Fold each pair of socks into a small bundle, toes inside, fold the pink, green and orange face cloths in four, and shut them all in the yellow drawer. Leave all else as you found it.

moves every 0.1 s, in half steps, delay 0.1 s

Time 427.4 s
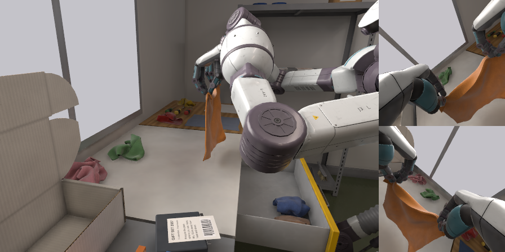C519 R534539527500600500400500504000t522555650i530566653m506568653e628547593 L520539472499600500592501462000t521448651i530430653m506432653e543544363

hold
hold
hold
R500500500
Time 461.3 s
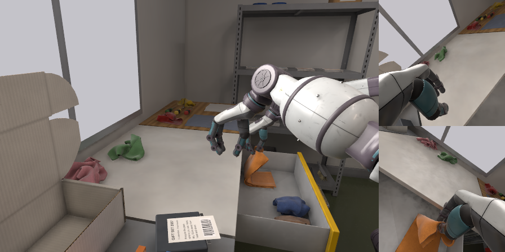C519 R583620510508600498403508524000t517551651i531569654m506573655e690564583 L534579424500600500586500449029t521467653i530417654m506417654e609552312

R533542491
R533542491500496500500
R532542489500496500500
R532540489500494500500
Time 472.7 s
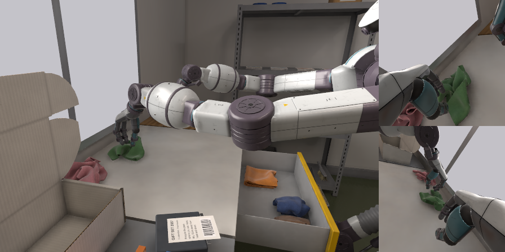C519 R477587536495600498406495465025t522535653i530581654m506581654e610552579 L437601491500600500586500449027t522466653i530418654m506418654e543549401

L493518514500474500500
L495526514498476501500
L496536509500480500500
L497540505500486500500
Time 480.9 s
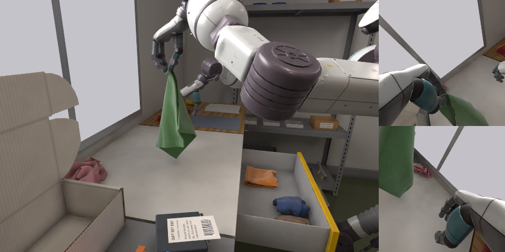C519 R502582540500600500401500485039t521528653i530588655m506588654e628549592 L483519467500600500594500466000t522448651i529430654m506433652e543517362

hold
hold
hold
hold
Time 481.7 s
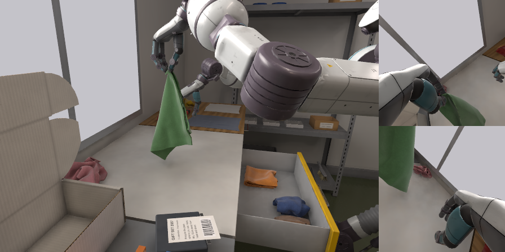C519 R501582540500600500401500485039t521528653i530588655m506588654e628549592 L483519467500600500594500466000t522448651i529430654m506433652e543517362

hold
hold
hold
hold
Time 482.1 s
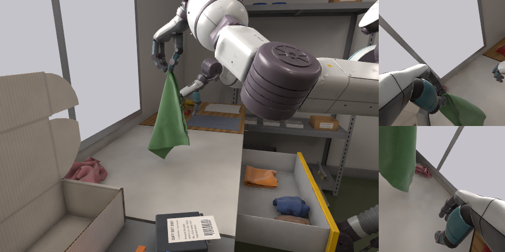C519 R501582540500600500401500485039t521528653i530588655m506588654e628549592 L483519467500600500594500466000t522448651i529430654m506433652e543517362

hold
hold
hold
hold
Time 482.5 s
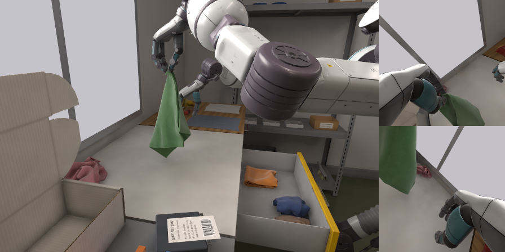C519 R501582540500600500401500485039t521528653i530588655m506588654e628549592 L483519467500600500594500466000t522448651i529430654m506433652e543517362

hold
hold
hold
hold
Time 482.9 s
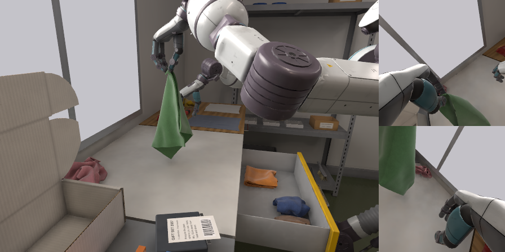C519 R501582540500600500401500485039t521528653i530588655m506588654e628549592 L483519467500600500594500466000t522448651i529430654m506433652e543517362

hold
hold
hold
hold
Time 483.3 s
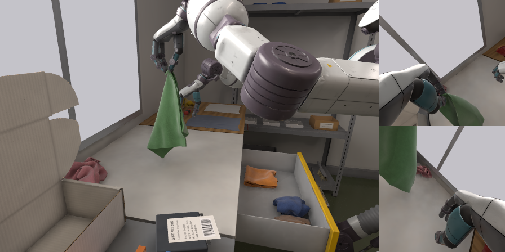C519 R501582540500600500401500485039t521528653i530588655m506588654e628549592 L483519467500600500594500466000t522448651i529430654m506433652e543517362

hold
hold
hold
hold
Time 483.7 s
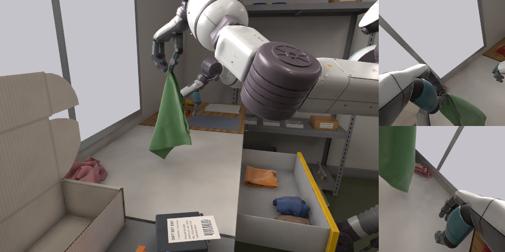C519 R501582540500600500401500485039t521528653i530588655m506588654e628549592 L483519467500600500594500466000t522448651i529430654m506433652e543517362

hold
hold
hold
hold
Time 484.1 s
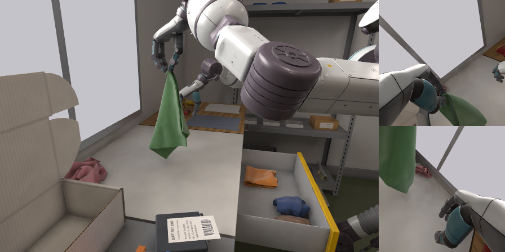C519 R501582540500600500401500485039t521528653i530588655m506588654e628549592 L483519467500600500594500466000t522448651i529430654m506433652e543517362

hold
hold
hold
hold
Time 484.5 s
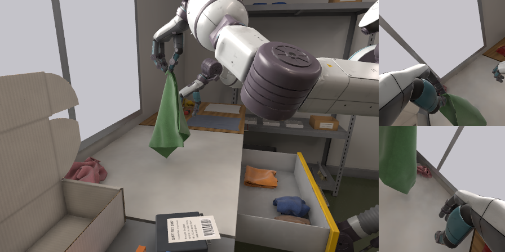C519 R501582540500600500401500485039t521528653i530588655m506588654e628549592 L483519467500600500594500466000t522448651i529430654m506433652e543517362

hold
hold
hold
hold
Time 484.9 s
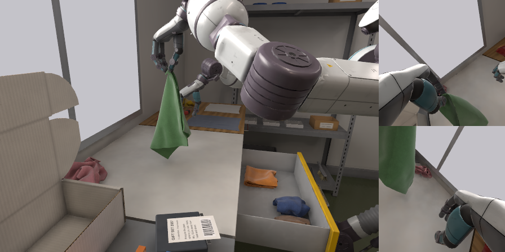C519 R501582540500600500401500485039t521528653i530588655m506588654e628549592 L483519467500600500594500466000t522448651i529430654m506433652e543517362

hold
hold
hold
hold
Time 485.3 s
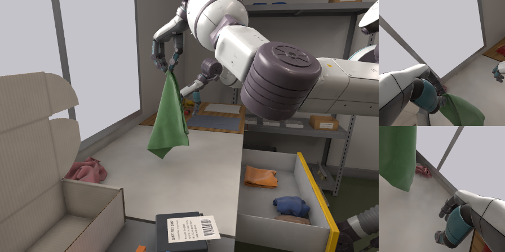C519 R501582540500600500401500485039t521528653i530588655m506588654e628549592 L483519467500600500594500466000t522448651i529430654m506433652e543517362

hold
hold
hold
hold
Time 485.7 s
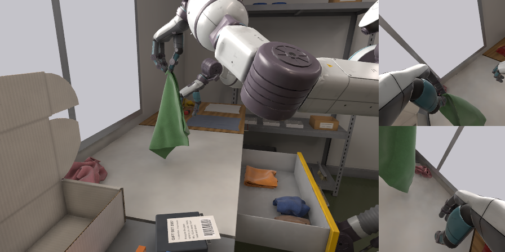C519 R501582540500600500401500485039t521528653i530588655m506588654e628549592 L483519467500600500594500466000t522448651i529430654m506433652e543517362

hold
hold
hold
hold
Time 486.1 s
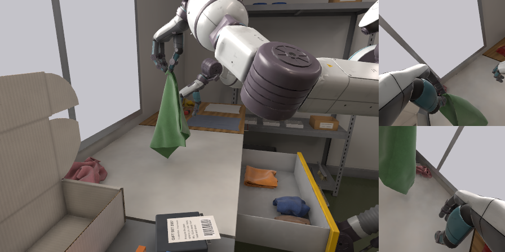C519 R501582540500600500401500485039t521528653i530588655m506588654e628549592 L483519467500600500594500466000t522448651i529430654m506433652e543517362

hold
hold
hold
hold
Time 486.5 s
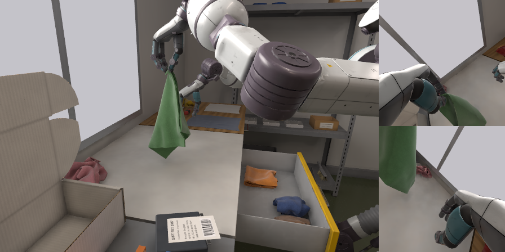C519 R501582540500600500401500485039t521528653i530588655m506588654e628549592 L483519467500600500594500466000t522448651i529430654m506433652e543517362

hold
hold
hold
hold
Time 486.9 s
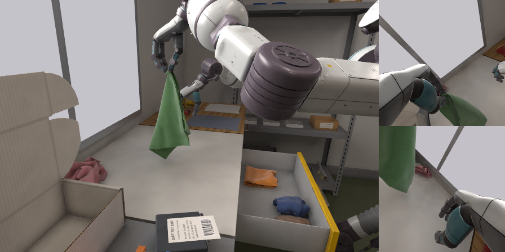C519 R501582540500600500401500485039t521528653i530588655m506588654e628549592 L483519467500600500594500466000t522448651i529430654m506433652e543517362

hold
hold
hold
hold
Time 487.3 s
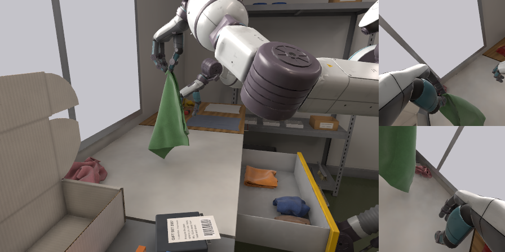C519 R501582540500600500401500485039t521528653i530588655m506588654e628549592 L483519467500600500594500466000t522448651i529430654m506433652e543517362

hold
hold
hold
hold
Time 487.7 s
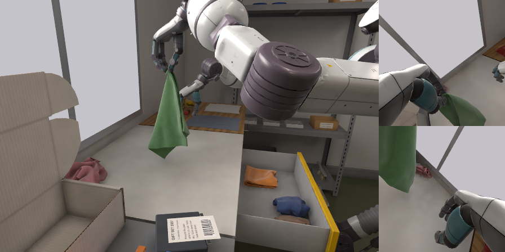C519 R501582540500600500401500485039t521528653i530588655m506588654e628549592 L483519467500600500594500466000t522448651i529430654m506433652e543517362

hold
hold
hold
hold
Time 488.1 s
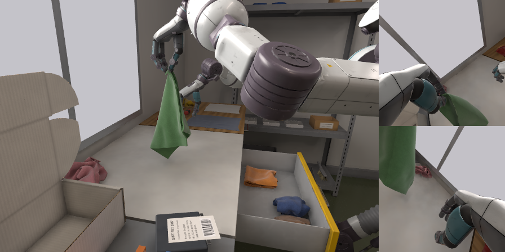C519 R501582540500600500401500485039t521528653i530588655m506588654e628549592 L483519467500600500594500466000t522448651i529430654m506433652e543517362

hold
hold
hold
hold
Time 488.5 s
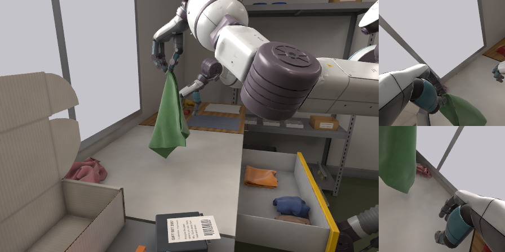C519 R501582540500600500401500485039t521528653i530588655m506588654e628549592 L483519467500600500594500466000t522448651i529430654m506433652e543517362

hold
hold
hold
hold
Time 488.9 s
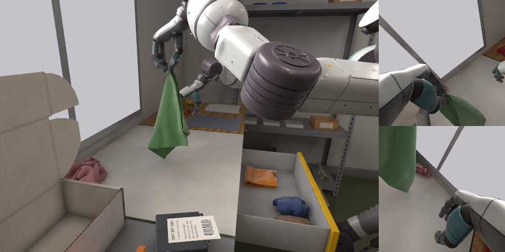C519 R501582540500600500401500485039t521528653i530588655m506588654e628549592 L483519467500600500594500466000t522448651i529430654m506433652e543517362

hold
hold
hold
hold
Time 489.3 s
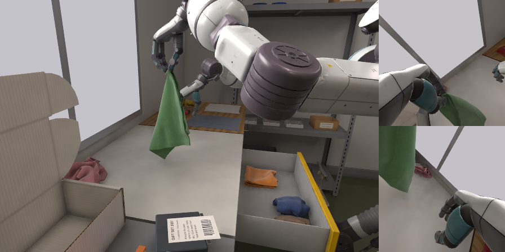C519 R501582540500600500401500485039t521528653i530588655m506588654e628549592 L483519467500600500594500466000t522448651i529430654m506433652e543517362

hold
hold
hold
hold
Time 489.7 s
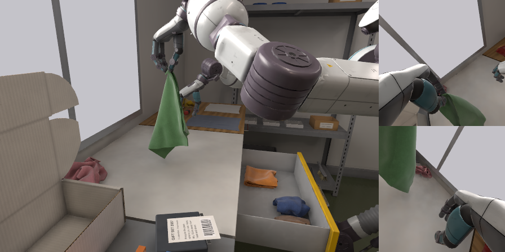C519 R501582540500600500401500485039t521528653i530588655m506588654e628549592 L483519467500600500594500466000t522448651i529430654m506433652e543517362

hold
hold
hold
hold
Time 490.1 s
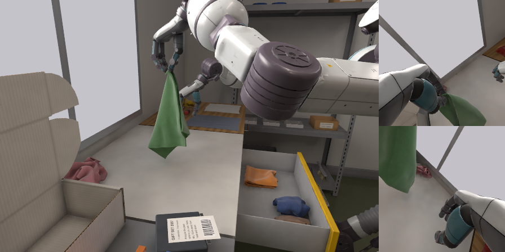C519 R501582540500600500401500485039t521528653i530588655m506588654e628549592 L483519467500600500594500466000t522448651i529430654m506433652e543517362

hold
hold
hold
hold
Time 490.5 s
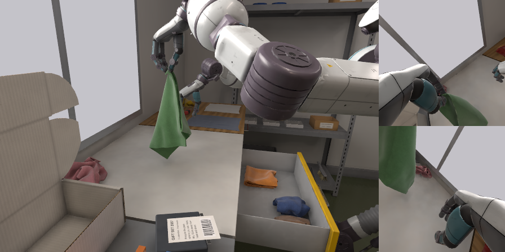C519 R501582540500600500401500485039t521528653i530588655m506588654e628549592 L483519467500600500594500466000t522448651i529430654m506433652e543517362

hold
hold
hold
hold
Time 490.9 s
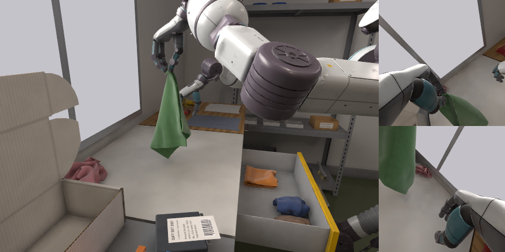C519 R501582540500600500401500485039t521528653i530588655m506588654e628549592 L483519467500600500594500466000t522448651i529430654m506433652e543517362

hold
hold
hold
hold
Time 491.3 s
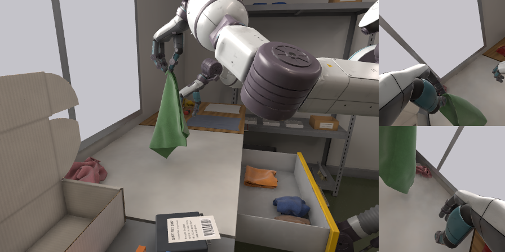C519 R501582540500600500401500485039t521528653i530588655m506588654e628549592 L483519467500600500594500466000t522448651i529430654m506433652e543517362

hold
hold
hold
hold
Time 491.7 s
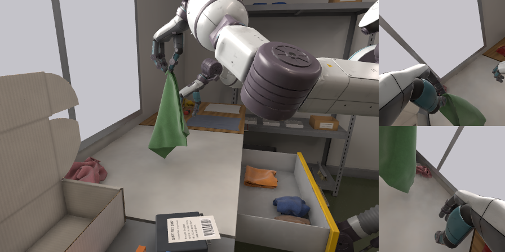C519 R501582540500600500401500485039t521528653i530588655m506588654e628549592 L483519467500600500594500466000t522448651i529430654m506433652e543517362

hold
hold
hold
hold
